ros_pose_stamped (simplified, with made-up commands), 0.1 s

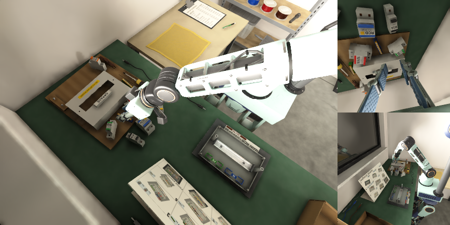R 496 -327 193, 28 -50 -82, 94 32 13, 37. Base. Camera 606 -60 755, -36 -23 -91, -63 77 6
pose: {position: {x: 0.4956, y: -0.3275, z: 0.1927}, orientation: {x: 0.571, y: 0.765, z: -0.119, w: 0.275}}
gripper: {position: 0.0367}
base: {forward: 0.0000, left: 0.0000, turn_left: 0.000}

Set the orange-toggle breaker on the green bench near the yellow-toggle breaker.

pose: {position: {x: 0.4773, y: -0.3730, z: 0.2155}, orientation: {x: 0.561, y: 0.786, z: -0.055, w: 0.255}}
base: {forward: -0.0002, left: 0.0001, turn_left: 0.000}
